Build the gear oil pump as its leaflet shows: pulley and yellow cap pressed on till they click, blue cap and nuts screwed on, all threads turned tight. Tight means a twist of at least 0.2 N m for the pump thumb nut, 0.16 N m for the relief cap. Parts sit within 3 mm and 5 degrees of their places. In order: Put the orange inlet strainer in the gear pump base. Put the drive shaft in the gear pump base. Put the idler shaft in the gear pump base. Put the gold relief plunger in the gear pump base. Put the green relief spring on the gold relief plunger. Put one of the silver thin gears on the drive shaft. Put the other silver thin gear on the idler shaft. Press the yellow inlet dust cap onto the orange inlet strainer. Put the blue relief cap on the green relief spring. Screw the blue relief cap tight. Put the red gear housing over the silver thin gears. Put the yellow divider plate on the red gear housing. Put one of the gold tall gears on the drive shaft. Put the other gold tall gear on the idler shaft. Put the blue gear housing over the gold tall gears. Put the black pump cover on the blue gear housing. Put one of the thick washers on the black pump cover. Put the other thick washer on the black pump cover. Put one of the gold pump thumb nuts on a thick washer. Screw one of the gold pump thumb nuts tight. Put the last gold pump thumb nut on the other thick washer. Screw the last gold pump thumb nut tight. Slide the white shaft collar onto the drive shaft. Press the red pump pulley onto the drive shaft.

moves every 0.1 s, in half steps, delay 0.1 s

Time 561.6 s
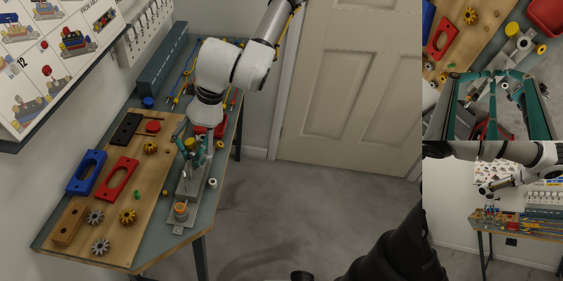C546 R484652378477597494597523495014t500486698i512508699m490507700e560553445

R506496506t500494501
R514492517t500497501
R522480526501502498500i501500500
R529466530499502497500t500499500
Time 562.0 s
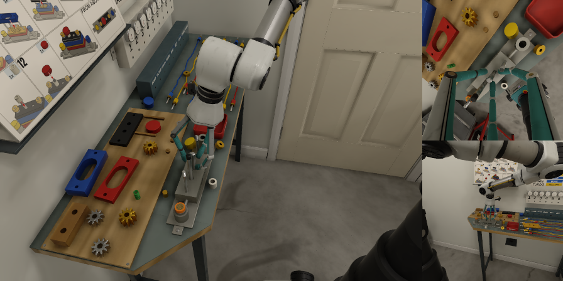C546 R485652379477597494597523495030t500479699i518511699m481511700e561552445

R521442516498502495500
R504420493498502492500
R481408464498502487500
R454410443500504484500e420458472
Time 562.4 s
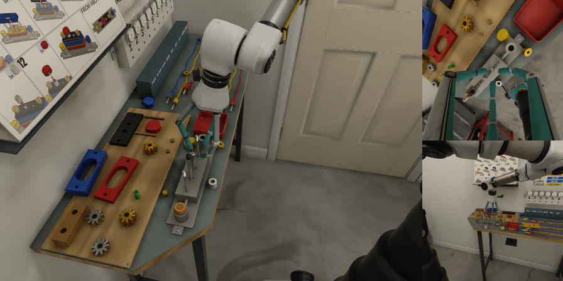C546 R488642382480598494598520493031t500478699i519511699m481511700e564546448

R434436432501504482500e394466456
R420472434502506483500e388482446
R418522442503506486500e391504436
R419564449505508487500e395530425
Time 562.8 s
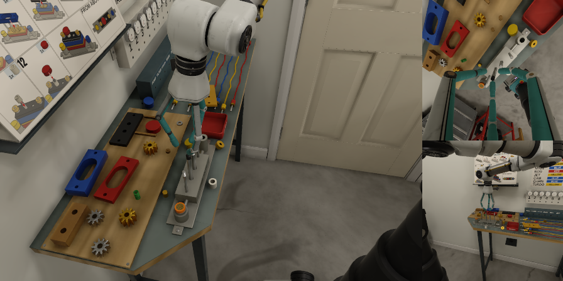C546 R477633371489599494599510490031t500478699i519511699m481511700e545543438

R431598455507510488500e408548422
R449618461507512488500e423560424
R466612470508510490500
R484590480506508494500
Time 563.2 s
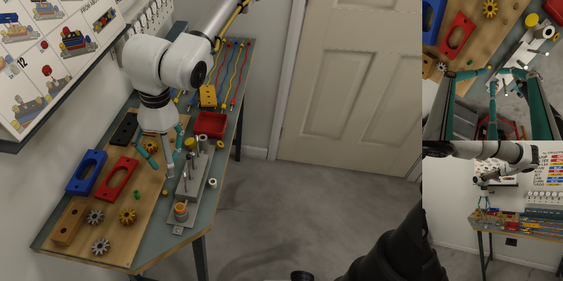C546 R467646365497600498599503486031t500478699i519511699m481511700e533548428

R493560487
hold
R502510496500500500500
hold
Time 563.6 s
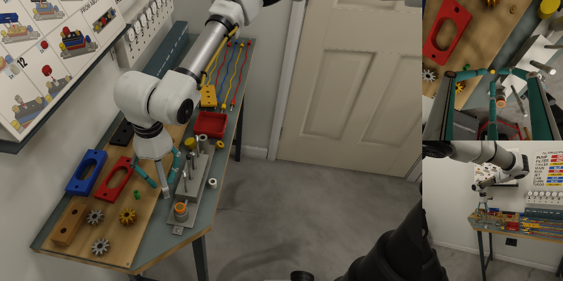C546 R465659362500600500598500482031t500478699i519511699m481511700e528555421

R501498498
hold
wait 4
R501506498i499500500m501499500
R501514498t500505499i494496498m507496498
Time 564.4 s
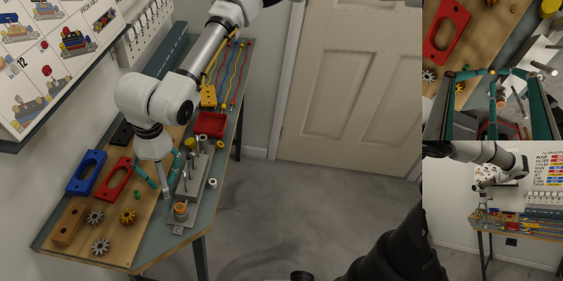C546 R464660363500600500598500482031t500478699i519511699m481511700e528555421

R504520497t500502500i498499500m502499500
R502520496t500502499i498498499m503498499
R502516496t500506498i493496498m507496498
R501512498t500501500i499499500m502499500
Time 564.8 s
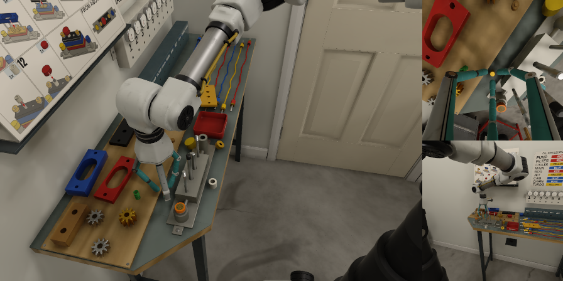C546 R465664363500600500598500482021t500482698i514508698m486508698e528558420

R501506498t500504499i494497498m506497498
Rt500497502i505503502m495503502
hold
hold
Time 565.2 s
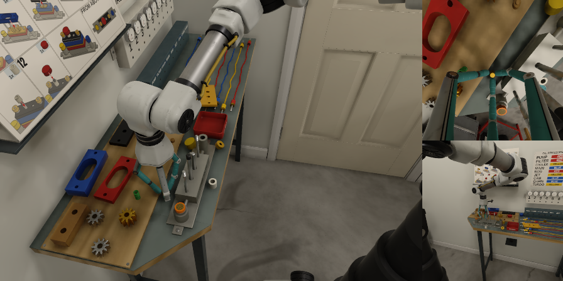C546 R465665363500600500598500482018t500483699i513507698m487507698e528558420

Rt500504501i497499501m503498501
R502500496t500505500i496498500
Rt500506500m505497500
Rt500506500i496497500m505497500
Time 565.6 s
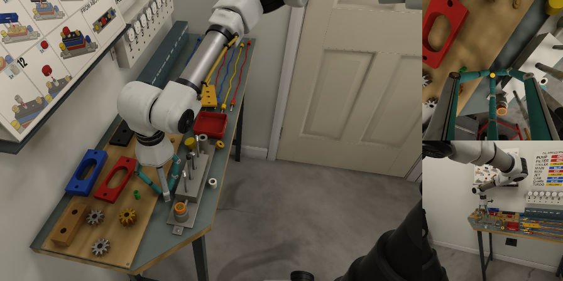C546 R465665363500600500598500482014t500486700i512507699m489506700e528558420

R501498498t500506500i496498500m505497500
Rt500501499i500499500m501499499
Rt500505498i494497498m507496497
R503494499t500510496i488493495m513493494
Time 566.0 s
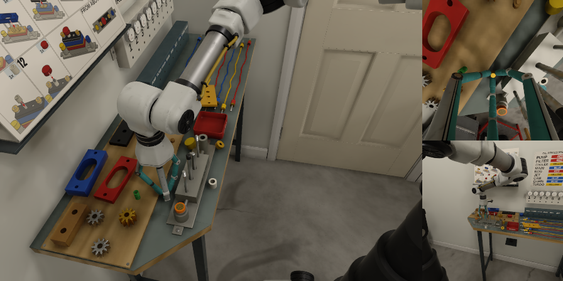C546 R465665363500600500598500482011t500489700i512507700m490506700e528558420

R504480505502502501500t500513495i484491493m516491493
R508460511500504500500i484491493
R516436534500506500500
R528420557498510499500m515490493
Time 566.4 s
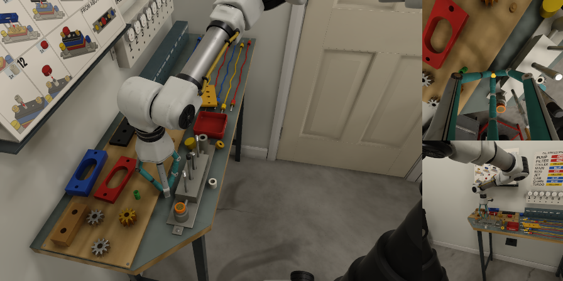C546 R465661364500600500598500481008t500491699i511507699m491505699e529557421

R538412580498512499500
R545412593498514499500e577446576
R549418602498514499500e585448574
R555430608498514499500e592456569
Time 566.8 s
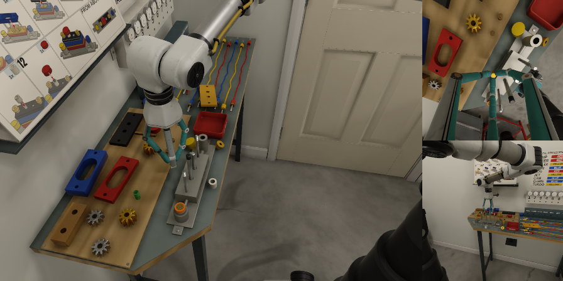C546 R472645380500600499596500473008t500491699i511507699m491505699e542547435

R562448607498514499500e600468564
R565470602498512499500e602480556
R569502579501512498500e584492542
R562528554503512499500
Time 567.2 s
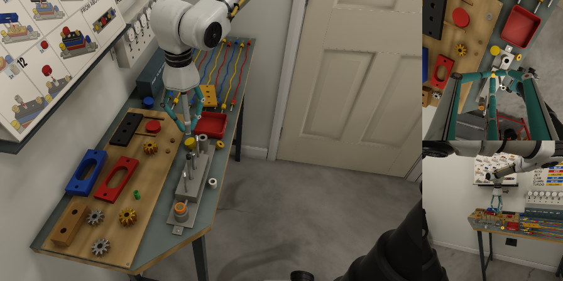C546 R483639398500600497594500466008t500491699i511507699m491505699e558542446

R549546527505510498500i484490493m516491493
R532548508505508498500
R519534499
hold
